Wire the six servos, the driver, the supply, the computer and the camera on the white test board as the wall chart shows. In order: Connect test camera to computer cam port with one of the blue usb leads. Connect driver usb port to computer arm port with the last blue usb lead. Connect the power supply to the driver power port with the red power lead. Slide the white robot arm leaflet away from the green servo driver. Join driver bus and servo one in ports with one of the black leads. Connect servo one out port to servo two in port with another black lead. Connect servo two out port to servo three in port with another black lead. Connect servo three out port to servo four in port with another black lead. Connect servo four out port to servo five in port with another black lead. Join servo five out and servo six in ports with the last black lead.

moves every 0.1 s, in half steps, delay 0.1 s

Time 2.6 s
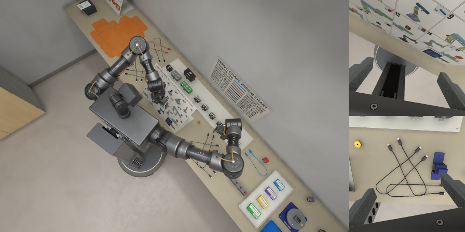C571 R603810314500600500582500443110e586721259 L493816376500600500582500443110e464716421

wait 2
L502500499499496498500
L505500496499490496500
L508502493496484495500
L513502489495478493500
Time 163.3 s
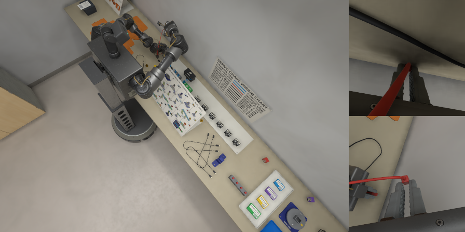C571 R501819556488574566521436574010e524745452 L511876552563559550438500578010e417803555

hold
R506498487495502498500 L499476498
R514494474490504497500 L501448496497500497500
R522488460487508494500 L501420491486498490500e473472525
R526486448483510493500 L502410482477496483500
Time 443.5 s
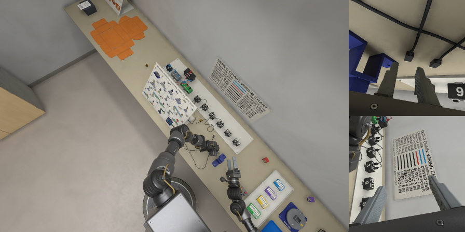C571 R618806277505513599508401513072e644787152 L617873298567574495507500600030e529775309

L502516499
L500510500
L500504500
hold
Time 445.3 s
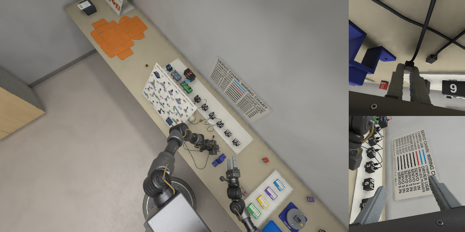C571 R617807278505513599508401513072e643787153 L616868301569572495501506600012e526773311

R494506513 L470460541470478487500
R495506510 L472466540470478487500
R497506510 L473464537470478487500
R495506510 L475464537470478487500
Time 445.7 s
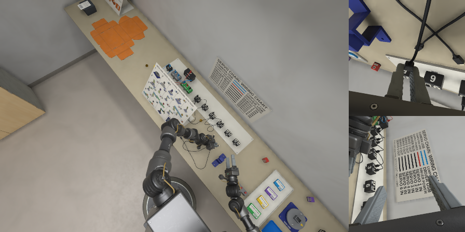C571 R616808280504514599509401513072e642788156 L610860309576565492487526596012e514770317

R493506511 L474464533470478487500
R493506511 L477464530472478487500
R495506510 L480464528472478487500
R495506510 L483464523470478487500
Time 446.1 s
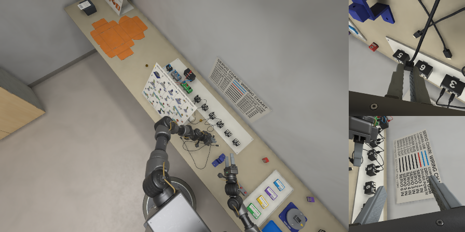C571 R615810283504514599509401513072e640789158 L605852315582556492476547585012e504769319

R496506512 L486464520470478487500
R496506512 L489464517470478487500
R495506510500500500460 L492464513472480487500
R495506510500500500460 L495464510471480485500
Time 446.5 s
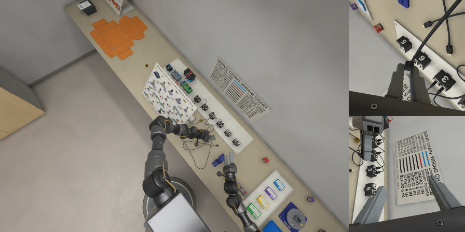C571 R614811285504514599509401513072e639789160 L602845319588547494469566569012e496769319

R495506510500500500460 L498462505469480486500
R493506511500500500465 L501462502469480486500
R496506512501500497500 L506462498471480485500
R498504511 L511462494471480485500
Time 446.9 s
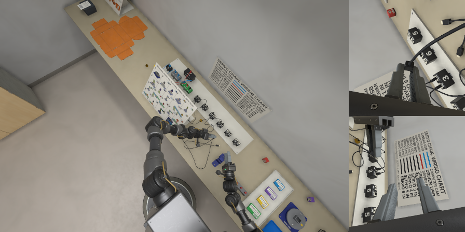C571 R613812287504514599509401513028e637790162 L602837321593537498468581549012e490770318

R498504511 L511462490469480486500e491508493
R498504513 L514462484469480486500
R498502513 L517462481470480483500
R500502513 L522460477472482482500
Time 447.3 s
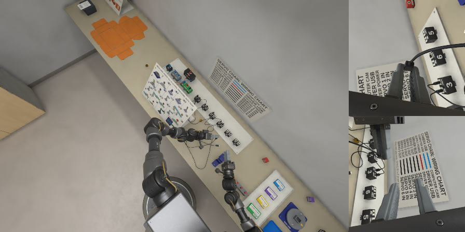C571 R612813290504513599508401513028e635790165 L604830318596528505472592526012e488772317

R500500513 L523460475470482483500
R501502515 L527460473470482481500
R501502515 L526462471472484480500
R502502512 L524466472475486484500
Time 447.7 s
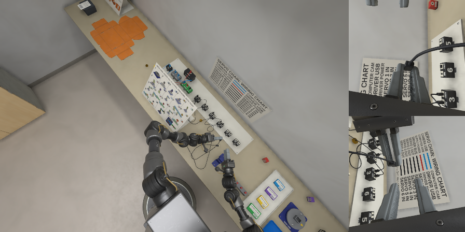C571 R613814293504513599508401513028e634790167 L609822313598517512482598503012e488777313

R501500508 L520470478480488486500
R500500506 L517478481486490490500
R499500504 L510484488491494493500
L506492494494496496500
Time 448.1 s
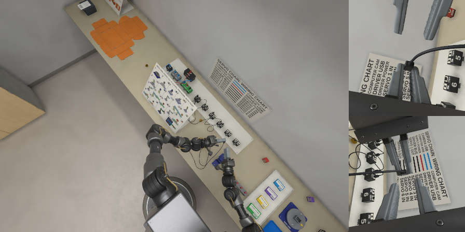C571 R613814295505513599508401513028e633790169 L613816309598511518491599489012e490782309

hold
hold
hold
hold
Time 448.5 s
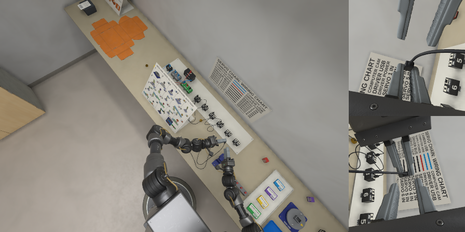C571 R613814295505513599508401513028e633790169 L614816309598510519493599487012e490783308

hold
hold
hold
R500502511
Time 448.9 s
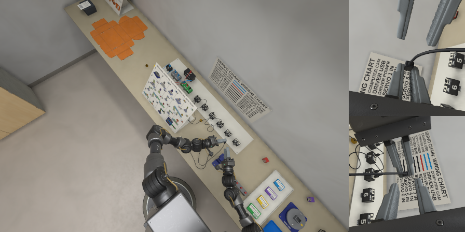C571 R613814295505513599508401513028e633790169 L614816309598510519493599487012e490783309

R500504523
R501504532
R503506531
R501504527
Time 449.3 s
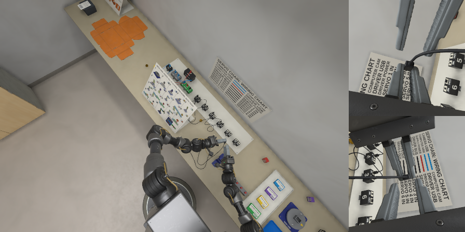C571 R613814299504513599508401513028e631790173 L614816309598510519493599487012e490783309

R501504521
R500502517
R502502512
hold
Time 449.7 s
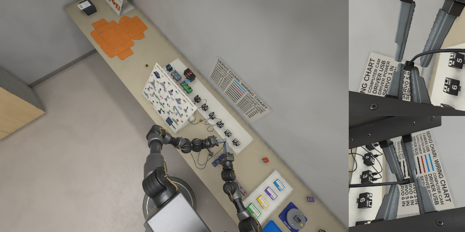C571 R613815304504513599508401513028e629789177 L614816309598510519493599487012e490783309

R501500502
hold
R500500500500500500472
hold
hold
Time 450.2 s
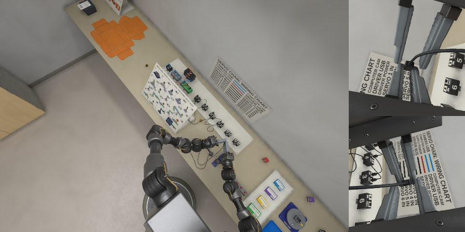C571 R613815304504513599508401513024e629789178 L614816309598510519493599487012e490783309

hold
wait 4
L499498498500500500514
L499498498500500500512
hold
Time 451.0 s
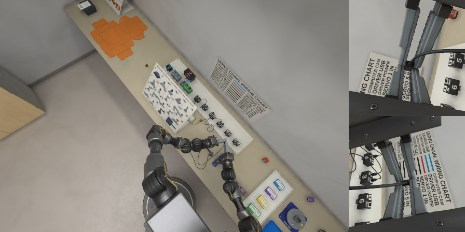C571 R613815305504513599508401513012e629789178 L614816309598510519492599487012e490783309

hold
hold
hold
R500498487 L487500498
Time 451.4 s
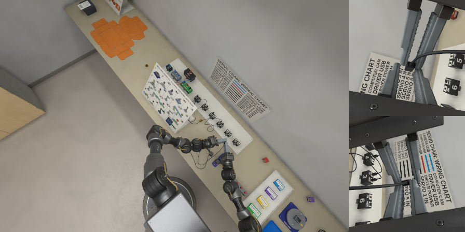C571 R613816304504513599508401513012e629789178 L614816308598510519493599487024e490783309

R499496468498500501500 L464498494
R500500447494498506500e535498455 L447502489508502504500
R501504432487496517500e545494441 L450514486520506508500
R503512427484496525500e545492437 L466526489530510513500
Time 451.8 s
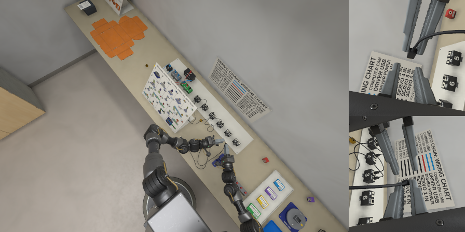C571 R613815299504515599509402515012e632789173 L608816308598511519491599489024e485782309

R505518432480496528500 L488534496533510516500
R504522441479496529500 L502538499536510517500e514494510
R504522445476498528500 L506540500536510517500e520496508
R501522444476498528500 L504538499535510515500e517498505
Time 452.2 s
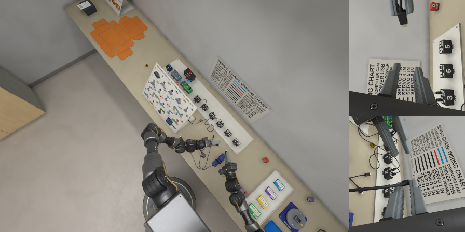C571 R614818285498528596526408528012e640787161 L603822306597517516482598512024e483780311

R499520443476498528500 L504536499535510515500
R497522444476498528500 L504538499536510517500
R497522446473500527500 L504538501536510517500
R495524451473500525500 L503538501536508517500
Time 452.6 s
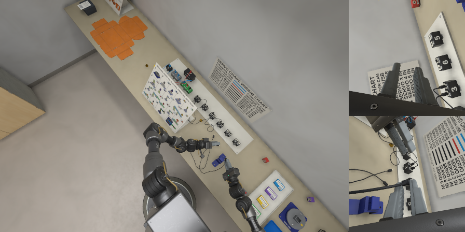C571 R614823274490543590543420542012e646784153 L604830306596524514473589537024e487780311

R492522454473500525500 L503538501535508515500
R484524457473502525500 L503538501535510515540
R481524458472502523500 L504536501534510517540
R476526464471504521500 L503538501536510517540
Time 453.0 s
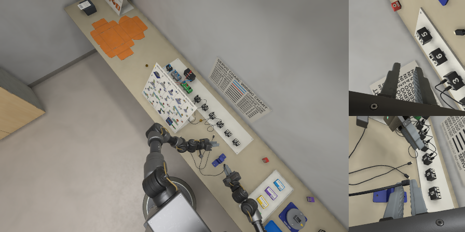C571 R612828264482556581556438555012e650780149 L605838306594530514467573560029e490781311

R471526468470504522500 L504538501536508517528
R463526473469504520500e505486532 L503540501536510517500
R458526479468504518500 L503536501535510515500
R451528484468506516500 L503536501535510515500
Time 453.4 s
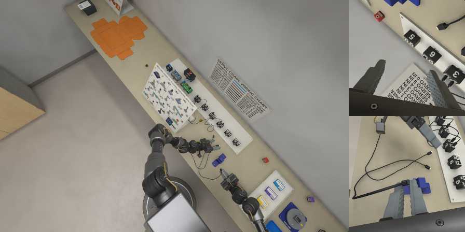C571 R606833257475568569565460564012e651778152 L606845307591538517464551578072e495782310

R443530489467508514500 L503536501533508516500e528504496
R437532495466510512500 L503536503536508517500
R429532502467510510500 L503538501536508517500
R426532508469510509500 L503534501533508516500
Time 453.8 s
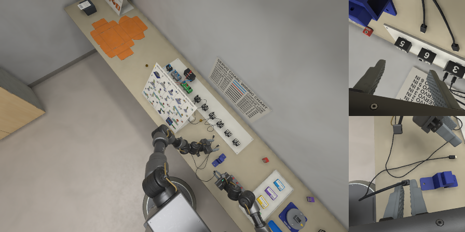C571 R595839255471579553572482567012e648778164 L607853307588543521466526590072e500783309

R431528508474508505500 L503528501528508513500
R443522508480508503500 L501522502520506510500
R458516507485506501500 L500516500515504507500
R474510503491504499500 L500510500510502505500
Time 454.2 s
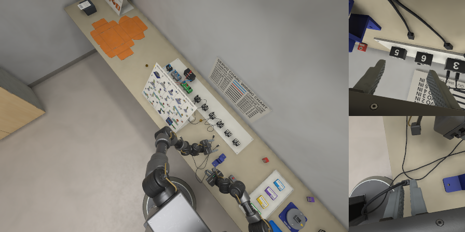C571 R582845256470587540577497564012e639781178 L607859307585546525470505595072e504785307

R490504502496502499500
hold
hold
hold
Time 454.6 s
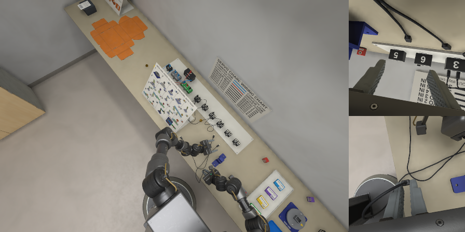C571 R578846257471588536578500562012e636781181 L607860307584547526470500596072e505785306

L511508500500492500460
L524518502500486500460
L532528501498480501460
L532530505500476500465
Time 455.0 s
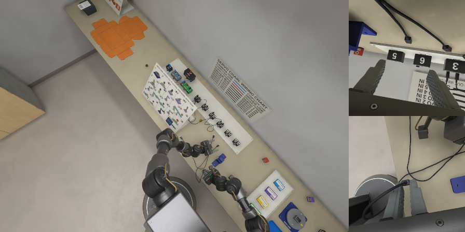C571 R578846257471588536578500562012e636781181 L609862308583547530466500594065e508787304

L527534503500472500500
L522536503500472500500
L516534503500476500500
L510532503501480502500
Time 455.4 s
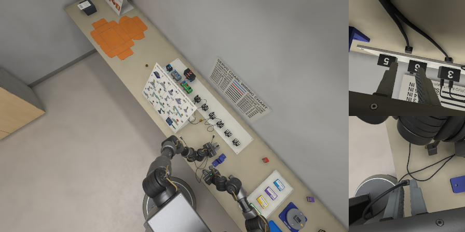C571 R578846257471588536578500562012e636781181 L615869309577547544450500587030e516795293

L505528502
L504522501500494500500
L500516500
L499510498
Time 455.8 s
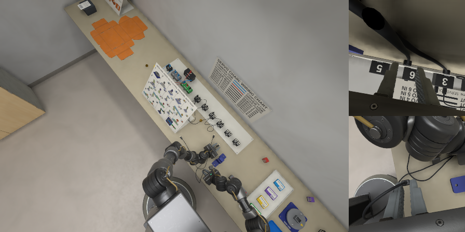C571 R578846257471588537578500562012e636781181 L617875309572547551442500582030e522798285

L500504500
hold
hold
L500502500500500500470
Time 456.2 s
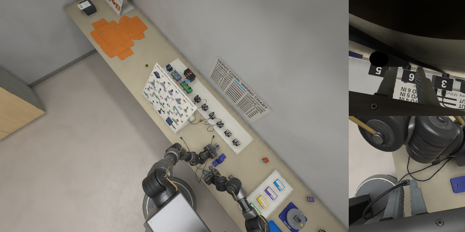C571 R578846257471588537578500563012e636781181 L617876309572547551442500581030e522799284

hold
hold
hold
hold
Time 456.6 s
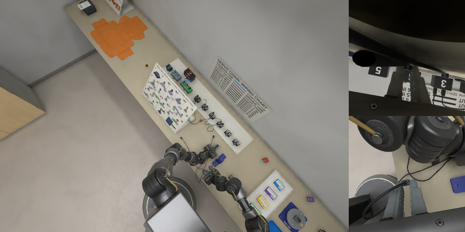C571 R578846257471588537578500563012e636781181 L616876309572547552442500581012e522799283

hold
R504494499 L502486499
R509486495 L501468497498502501500
R514478493502500499500 L497444497494502496500
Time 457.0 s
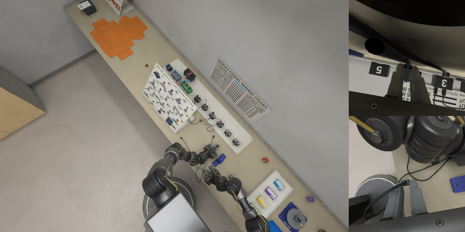C571 R579846257471588537578500562012e636781181 L617874309572547551442500581012e522799284

R516474490501500497500 L488432491490506491500
R517474488501500497500 L482422485484508485500
R517472488501502497500 L477416478479512482500
R519472489 L474414475474514480500e435456566
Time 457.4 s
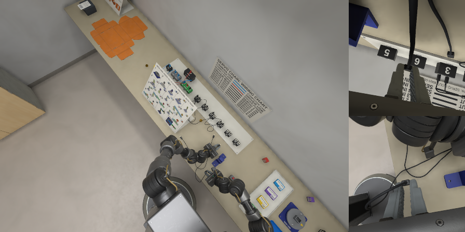C571 R582841254472588538578498562012e639779180 L614860306577546544445511583012e513794295

R519472489501502497500 L471412474470514481500e435450562
R519474489 L471412472468514482500e436448557
R519474487502500499500 L470410470467516484500
R521474486502500499500 L470412470465516487500
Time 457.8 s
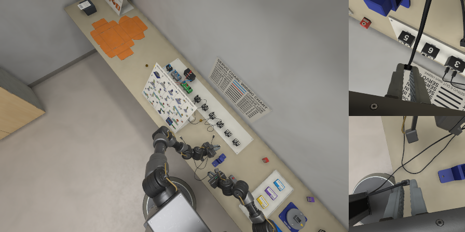C571 R586835252474588539579497561012e643776178 L608843301586543528456535583012e500785307

R521476486501502497500 L473412472464516490500
R522478485501502497500 L475414473464516494500
R524478485 L474418475463516497500
R525478487e522478485 L477422477462516501500
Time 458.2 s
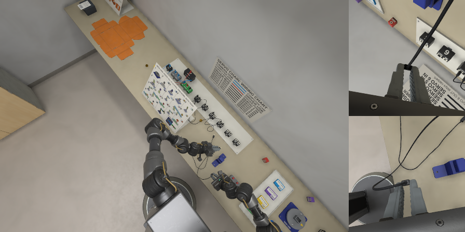C571 R590830249475588540579495560012e647773175 L603825295590542508467556576012e489773317

R525480487500502500500e522478485 L479426478462514505500
R525482487 L482432479463512509500
R526484484501502497500 L483440483465512510500
R528482483 L486444486467510514500
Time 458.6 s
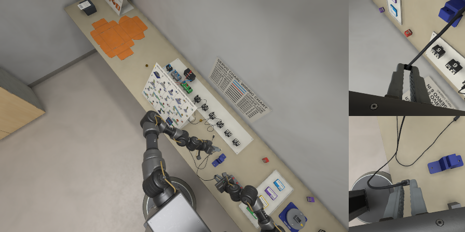C571 R595826247476588540580495560012e651769172 L598811291589545489471573562012e483759323

R526484484 L489448487468508516500
R527484486500502500500 L491454488469506520500
R528484488 L494458489470506522500e513450519
R529484487500502500500 L495460493470504524500e519452517
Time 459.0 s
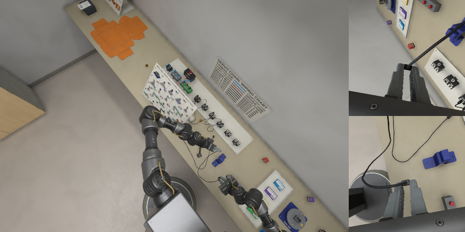C571 R601823244477588541581494559012e655766168 L596800288583550474465581546012e481749327

R529484485500502500500 L497466497472502527500e523456515
R529484485 L499470498472498529500
R529484485500502500500 L502474499475496530500
R529484487 L504478501477496532500
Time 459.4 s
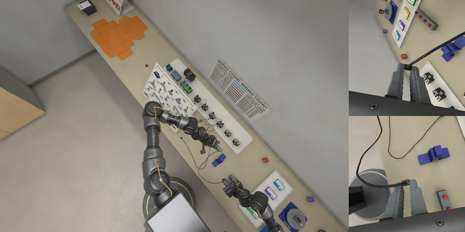C571 R607820241478588541581493558012e658763164 L595794288573558463450581530012e485740330

R529486487500504500500 L507482502478494533500
R529486487 L510488503480492533500
R529486487500504500500 L510492505481490535500
R529486487 L511496507483488534500
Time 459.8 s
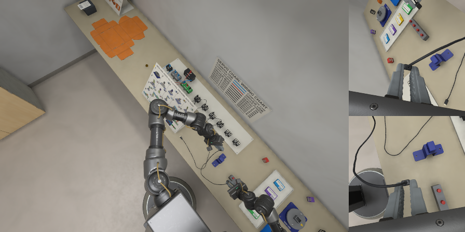C571 R613817238478588542583494556012e661760160 L597791288560567457431571515012e493735332

R530486489500504500500 L511496507484486533500
R530486489498504501500 L513500508486486533500
R530486489498504501500 L514502510489484534500
R531486491498504501500 L514506510489482534500
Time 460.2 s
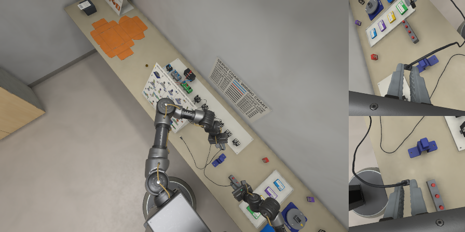C571 R619814236479588542584494554012e663758156 L599790290548575454416554500012e503731332

R533488492498506501500 L516506509491480533500
R531486493499506503500 L516508509493480532500e554478491
R531486493499508503500 L517506511493480532500
R532486495499508503500 L517508511493480532500
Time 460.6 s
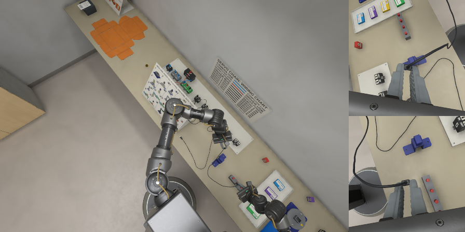C571 R625811235480589542586496551012e665755152 L602791292536582455407533485012e515728331

R531486497499510503500e512474485 L517510511495478532500
R529488498499510504500e510470488 L517512513496476531500
R527488499499510504500e510470488 L517510513496476529500
R519490500499508504500e507482489 L514508510496480525500
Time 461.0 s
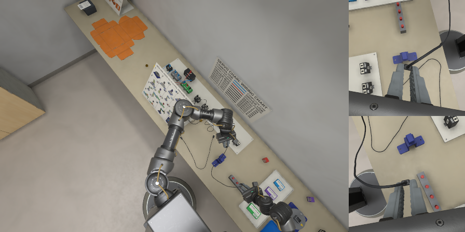C571 R632809234481588542589498545012e667750149 L606794295524586456406511469012e526725328

R515492501499506504500 L511506507499484520500
R508496499499504503500 L506504504500490513500
hold
hold
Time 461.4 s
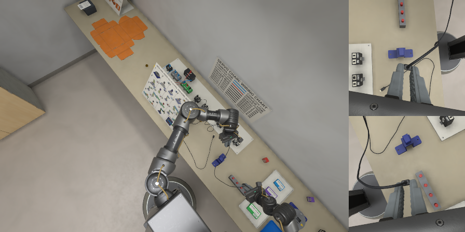C571 R634807234480588543591500541012e668748148 L608795296518588457409499459012e534723325

R498500501
hold
hold
hold
B500500504
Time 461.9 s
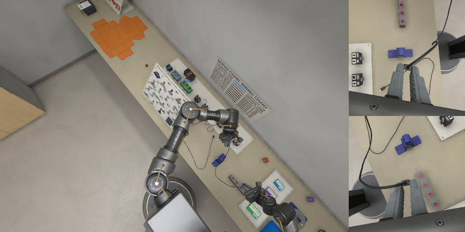C571 R634807234481588543591500541012e668748148 L608795296518588457409499460012e534723325

B498500517
R498500501 L498500501 B495500536
L495500504 B493500552
R491498505 B492500558
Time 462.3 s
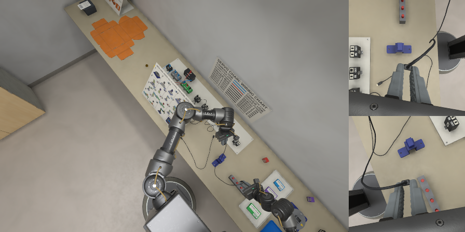C571 R630808240478588541588500547012e669748154 L600795300520588458411498454012e527723325

L492498503 B493500555
B495500540
R505500496 L505500496500500500500 B498500520
B504500505
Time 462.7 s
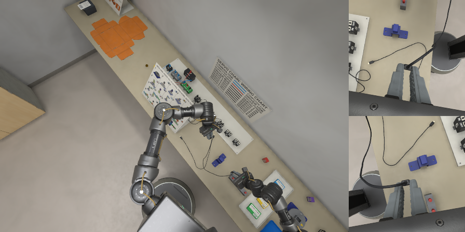C571 R617807253473589538581500559012e668748174 L578795308527588461419499442012e502723322

R511502494 L511500494 B514500500
B525500501
R502502506 L503504508 B536500502
B546500504
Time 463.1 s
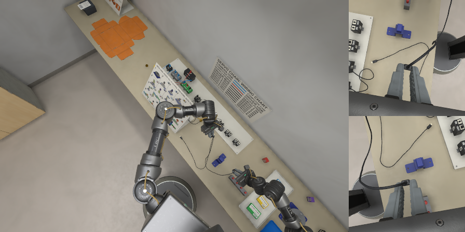C571 R621807258472588538580500559012e672748180 L582794312527588462419499441012e503723325

B554500505
B560500507
B564500508
B566500509
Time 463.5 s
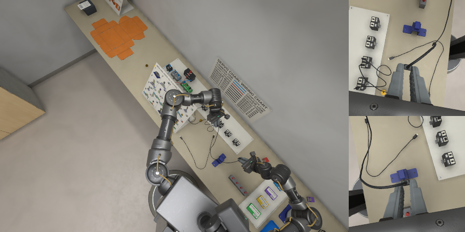C571 R634807278471588537579500561012e685748199 L594795332528588462420499440012e514723342

B566500510
B564500510
B558500509
B553500508
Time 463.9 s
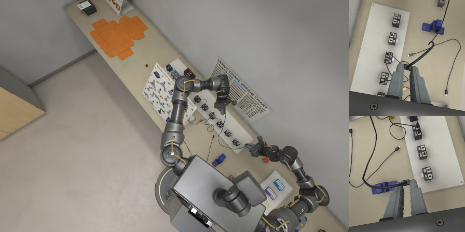C571 R648808302470588536578500563012e701748224 L607795355528588462422499438012e527723362

R499498496 B544500507
B535500506
B524500504
B513500502
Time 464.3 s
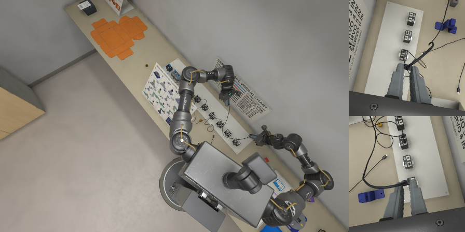C571 R657808318470588536577501564012e712748242 L615795370529588463423499436012e535723377

hold
hold
hold
hold
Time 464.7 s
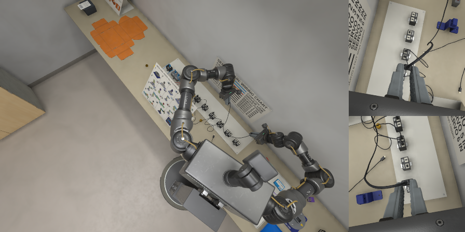C571 R658807319470588536577500564012e714748245 L615795371529588463423499436012e537723380

hold
hold
hold
hold
